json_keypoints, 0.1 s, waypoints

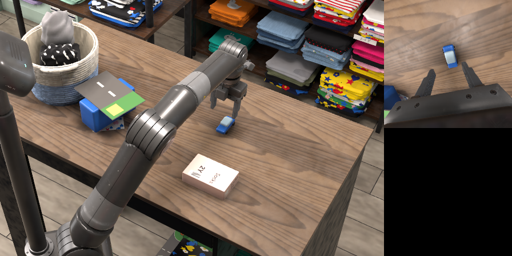R 548 320 82, -5 5 -100, 71 -70 -7, 66. Camera 96 -1076 1430, 17 69 -70, 97 -23 1
{"arm": {"points": [554.2, 313.7, 201.6, 517.8, 349.8, 85.0, 578.4, 289.4, 78.9]}}

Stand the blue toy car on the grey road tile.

{"arm": {"points": [562.6, 316.1, 190.8, 529.4, 346.8, 71.6, 590.8, 287.0, 70.0]}}
